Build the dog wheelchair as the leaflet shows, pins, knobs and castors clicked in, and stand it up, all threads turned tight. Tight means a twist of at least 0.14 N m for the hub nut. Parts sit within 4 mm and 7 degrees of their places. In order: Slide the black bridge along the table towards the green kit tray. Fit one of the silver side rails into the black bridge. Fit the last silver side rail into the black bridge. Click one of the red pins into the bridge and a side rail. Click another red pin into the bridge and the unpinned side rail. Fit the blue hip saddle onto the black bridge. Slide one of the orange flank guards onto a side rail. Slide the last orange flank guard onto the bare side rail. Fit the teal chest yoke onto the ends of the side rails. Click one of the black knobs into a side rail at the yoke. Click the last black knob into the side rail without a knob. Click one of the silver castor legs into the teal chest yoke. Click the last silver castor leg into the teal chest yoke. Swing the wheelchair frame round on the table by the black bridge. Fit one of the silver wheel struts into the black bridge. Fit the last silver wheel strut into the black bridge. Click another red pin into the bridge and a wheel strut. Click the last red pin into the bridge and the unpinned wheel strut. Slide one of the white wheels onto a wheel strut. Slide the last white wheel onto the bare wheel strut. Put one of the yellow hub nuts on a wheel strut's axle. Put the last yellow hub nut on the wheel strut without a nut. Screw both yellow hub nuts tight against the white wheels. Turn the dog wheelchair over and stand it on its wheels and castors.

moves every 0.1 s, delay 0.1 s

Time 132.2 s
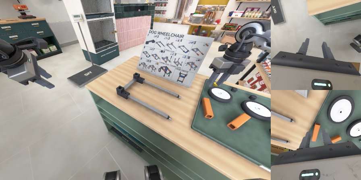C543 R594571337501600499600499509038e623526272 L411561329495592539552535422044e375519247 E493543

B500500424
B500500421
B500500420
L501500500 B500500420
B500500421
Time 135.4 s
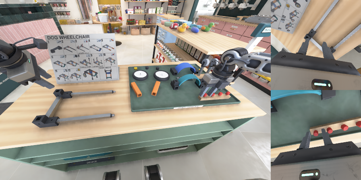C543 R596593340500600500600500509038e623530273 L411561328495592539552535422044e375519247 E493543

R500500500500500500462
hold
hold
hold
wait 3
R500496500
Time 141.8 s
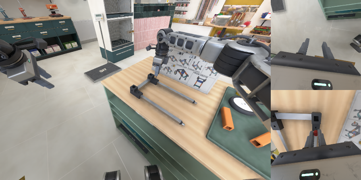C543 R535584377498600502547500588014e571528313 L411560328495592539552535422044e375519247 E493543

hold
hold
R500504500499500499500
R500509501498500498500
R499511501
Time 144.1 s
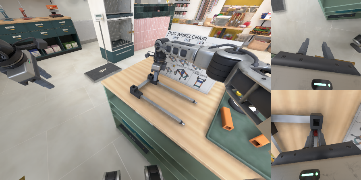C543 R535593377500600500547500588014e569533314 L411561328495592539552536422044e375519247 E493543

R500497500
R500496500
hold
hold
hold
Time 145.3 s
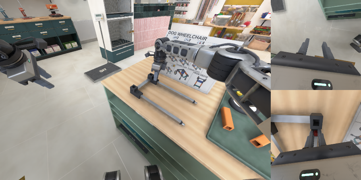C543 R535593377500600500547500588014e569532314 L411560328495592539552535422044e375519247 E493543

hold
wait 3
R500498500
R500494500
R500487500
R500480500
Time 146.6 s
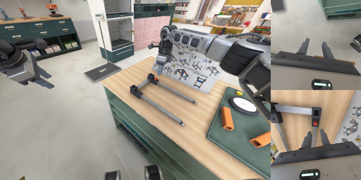C543 R540579374498600500539501592029e578526311 L411561328495592539552535422044e375519247 E493543

R553494471499477505500
R553494470499476506500
R553494469498475506500
R553494469498476506500
R553494470499476506500
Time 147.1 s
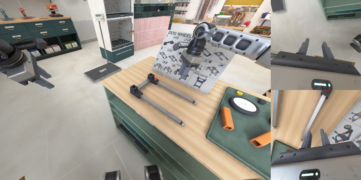C543 R565575360489599497501503600029e605527296 L411561328495592539552535422044e375519247 E493543

R553495470499476506500
R553494471499477505500
R547495473498479504500
R539495478499482504500
R529496484499486503500
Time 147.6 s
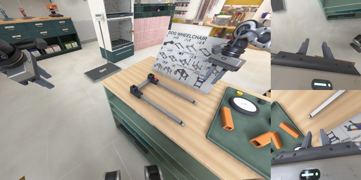C543 R595572343482598488455503589029e619528279 L411560328495592539552535422044e375519247 E493543

R519498489499491502500
R510499494500495501500
R504500498
hold
hold
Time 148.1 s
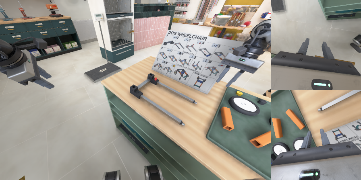C543 R605571338480597485442501581029e622528275 L411560328495592539552535422044e375519247 E493543

B500500497
B500500490
B500500480
R501500500 L501500500 B500500469
R501500499 B500500459
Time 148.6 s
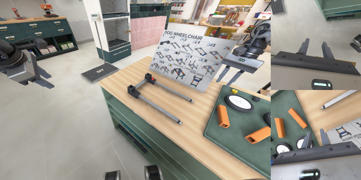C543 R605571338480597485442501582029e621528276 L411561328495592539552535422044e374519245 E493543

R501500499 L501500501 B500500450
B500500441
R501500500 B500500434
B500500429
B500500425
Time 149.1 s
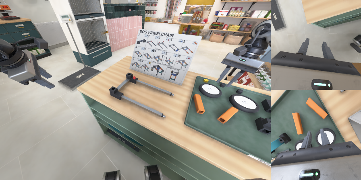C543 R605571337480597485442501582029e620528278 L411561329495592539552535422044e374519244 E493543

L501500500 B500500421
B500500419
B500500420
R500500499 B500500422
B500500425
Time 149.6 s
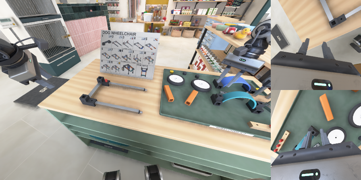C543 R605571337480597485442501582029e620528278 L411561329495592539552535422044e374519244 E493543

R500500500 B500500429
B500500435
L499500500 B500500442
B500500450
B500500460
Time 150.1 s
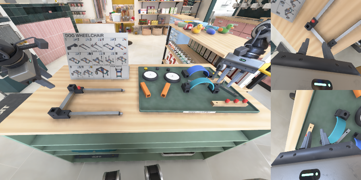C543 R605571337480597485442501582029e621528277 L411561329495592539552535422044e374519245 E493543

R499500501 B500500470
L499500499 B500500480
B500500490
R499500500
hold
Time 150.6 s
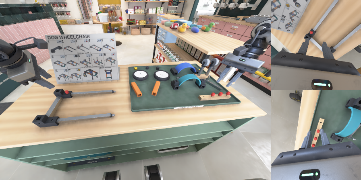C543 R605571338480597485442501582029e622528275 L411561328495592539552535422044e375519247 E493543

hold
hold
R501505501500500500508
R503512502
R505522505
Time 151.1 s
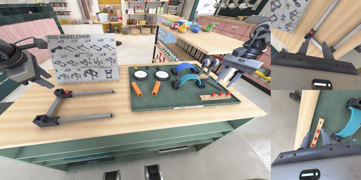C543 R605571338480597485442501582035e622528275 L411561328495592539552535422044e375519247 E493543

R506530506
R505532505
R503529503
R501526501
R500523500
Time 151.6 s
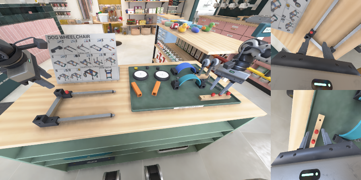C543 R607587340480597485442501582037e621532276 L411561328495592539552535422044e375519247 E493543

R500513500
R500504500
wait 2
R501500500500500500462
hold
R500500500
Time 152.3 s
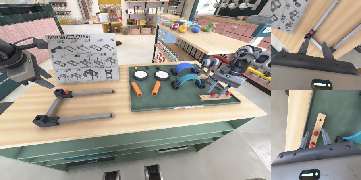C543 R607592340480597485442501582037e621533276 L411561328495592539552535422044e375519247 E493543

hold
hold
hold
hold
hold
hold
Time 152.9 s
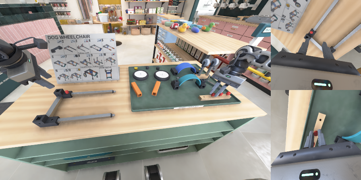C543 R608592340480597485442501582015e621533276 L411561328495592539552535422044e375519247 E493543

hold
R500499500
R500496500
R500491500
R500485500
R498480500
R490476500500502500500
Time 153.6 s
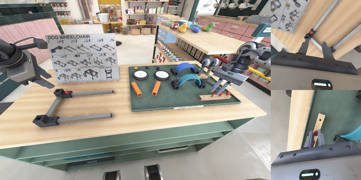C543 R607587340480597485442501582014e621533276 L411561328495592539552535422044e375519247 E493543

R478476500500503500500
R461484500500505500500
R446493500500507501500
R439497499500509501500e495498510
R439498499500509501500e494498512
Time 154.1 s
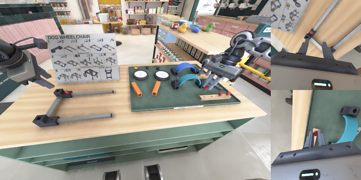C543 R588579340479597487450501587014e620531277 L411561328495592539552535422044e375519247 E493543

R439498500500509501500e490499516
R439499500500509500500e486500520
R438498499500509500500e483499522
R438498499500509501500e480499524
R439498500500509501500e477498525
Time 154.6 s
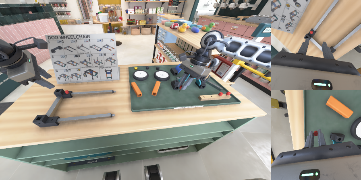C543 R555578339477597491465501594014e614530287 L411561328495592539552535422044e375519247 E493543

R439498500500509501500e473497527
R439498499500509500500
R439498499500509500500
R439498500501509501500
R439498500501509501500
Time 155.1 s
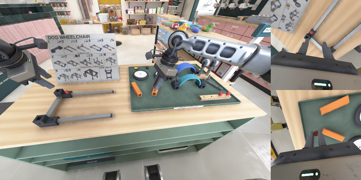C543 R526577339476597494479501598014e598529301 L411561328495592539552536422044e375519247 E493543

R439498500500509501500
R439498500500509500500
R439498500501509500500
R439498499501509500500e447494512
R439498499500509501500e445494508
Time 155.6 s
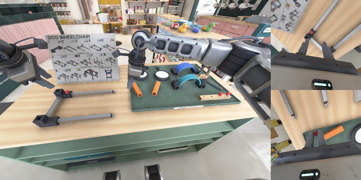C543 R489576339475597499497500600014e573528313 L411561328495592539552535422044e375519247 E493543

R440498500500509501500e446495503
R446498500501508501500
R455498500501506500500
R468499500501504500500
R481500500500503501500
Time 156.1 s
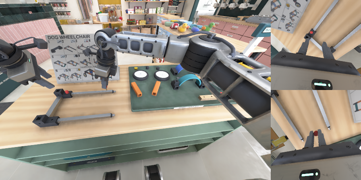C543 R461575338475597503511500599014e545525314 L411561328495592539552535422044e375519247 E493543

R492500501
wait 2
R500500500
B500500501
B500500508
B500500520
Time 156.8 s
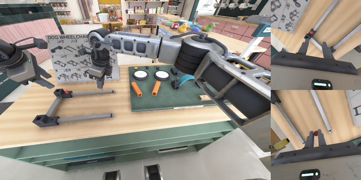C543 R458575338474597503513500599014e540525313 L411561328495592539552535422044e375519247 E493543

B500500535
R499500499 L499500499 B500500549
B500500560
L499500499 B500500567
R499500500 B500500572
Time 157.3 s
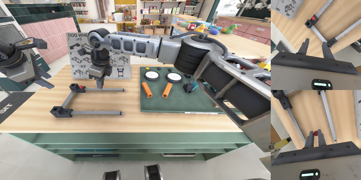C543 R457575338474597503513500599014e540525313 L411561328495592539552535422044e375519247 E493543

R499500500501500500500 B500500573
B500500571
L500500500 B500500566
B500500559
B500500548
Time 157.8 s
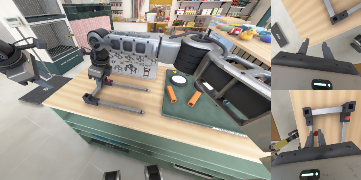C543 R457575338474597504513500599014e540525313 L411561328495592539552535422044e375519246 E493543

R501499500 B500500535
L501500501 B500500520
R501500501
R502500501 L501500501
hold
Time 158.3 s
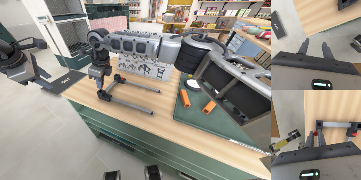C543 R457575338474597504513499599014e540525313 L411561328495592539552535422044e375519247 E493543

R500500500
L500500500
hold
hold
R504500501500500501500
R508501501
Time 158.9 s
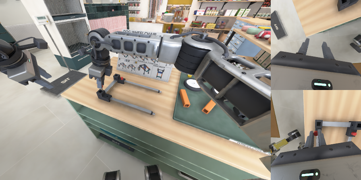C543 R458575338474597504513500599014e540525313 L411561328495592539552535422044e375519247 E493543

R509508502500500502500
R508516502
R505521502500500501500
R501519500
R500512500
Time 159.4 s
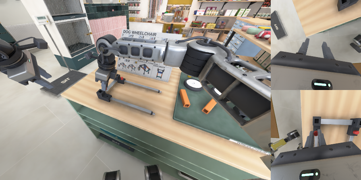C543 R461581339472596504513500599014e545529314 L411561328495592539552535422044e375519247 E493543

R500504500
hold
hold
R500505500500500499500
R500510500499500498500
R500511500
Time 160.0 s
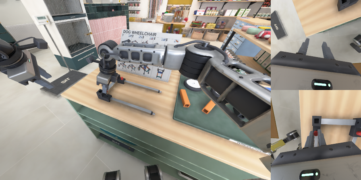C543 R461584339472596504513500599014e545530314 L411561328495592539552535422044e375519247 E493543

R499508500
R499507500
R500506500
hold
hold
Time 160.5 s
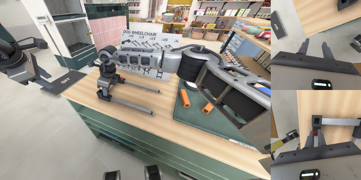C543 R461589339473596503513500599014e544533314 L411561328495592539552535422044e375519247 E493543

R500506500
R500510500
R500513500
R500513500
R500515500
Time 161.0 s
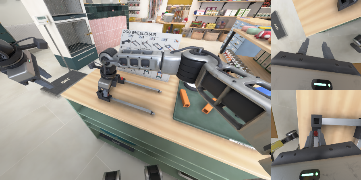C543 R461591339473596503513500599014e544534314 L411561328495592539552535422044e375519247 E493543

R501517499
R501512499
R501511499
R501508499
R501504499
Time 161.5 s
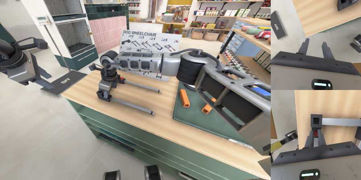C543 R461593340472596504513500599014e544535314 L411560329495592539552536422044e375519247 E493543

R501500499
R501497499
hold
R499497500
hold
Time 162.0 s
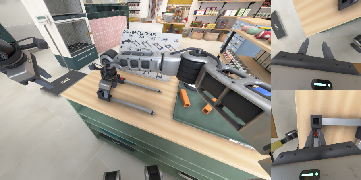C543 R461592339473596503513500599014e544534314 L411560328495592539552535422044e375519247 E493543

hold
hold
R500500500
R500501500
hold
hold
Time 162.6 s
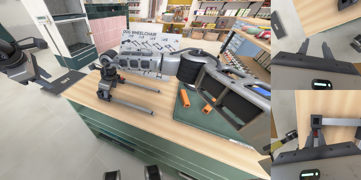C543 R461592339473596503513500599014e544535314 L411560328495592539552535422044e375519247 E493543

hold
R500500500500500500515
hold
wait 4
R501498500
R501494500
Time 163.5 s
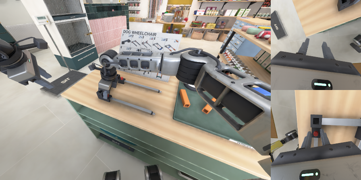C543 R461593339473596503513500599029e544535314 L411561328495592539552535422044e375519247 E493543

R501487500
R502481500
R510476499500500499500
R522473499499500498500
R538477499499501496500
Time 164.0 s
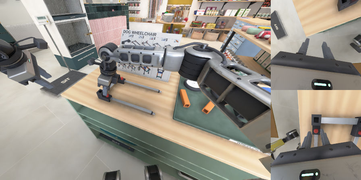C543 R463585339474596503513500599029e546530314 L411561328495592539552535422044e375519247 E493543

R553488499498502494500
R562496499497503493500
R566499499497503492500
R566499498497502492500
R566499498497502492500
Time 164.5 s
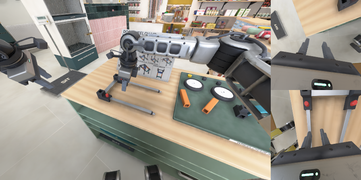C543 R491578339484599501517502599029e568525314 L411561328495592539552535422044e375519247 E493543

R566499499498502492500
R566499499498502491500
R566498498497503491500e539494481
R566498498497503492500e537494479
R566498498497502492500
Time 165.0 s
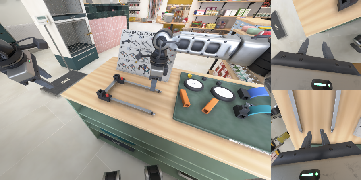C543 R522577338496600498521502598029e591523306 L411561328495592539552535422044e375519247 E493543

R565499498497502492500
R565498499497503492500
R566498499498503492500
R566498499498502492500
R565498498497502492500
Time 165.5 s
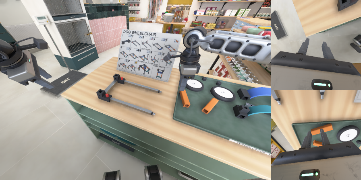C543 R561576337511599493527504596029e608523293 L411561328495592539552535422044e375519247 E493543

R565497498497503492500
R565497499498503492500e516499478
R565497499498502492500e513499481
R564497499498502491500e511501483
R565498498498503491500e509503486
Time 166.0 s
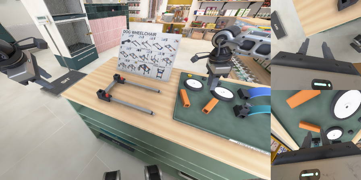C543 R596574336524596488531504595029e618524280 L411561328495592539552535422044e375519247 E493543

R565497498498503492500e508503486
R565497499498502492500e506502489
R564497499498502492500e503499494
R564497499498502492500e502501496
R565497499498502492500e500501500
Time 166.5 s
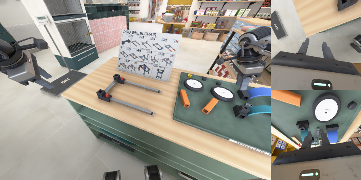C543 R631573335537591482537503593029e622525274 L411561328495592539552535422044e375519247 E493543

R565497499498502492500
R564497500498502491500
R561497500498502492500
R555497500499502493500
R543497501500501494500
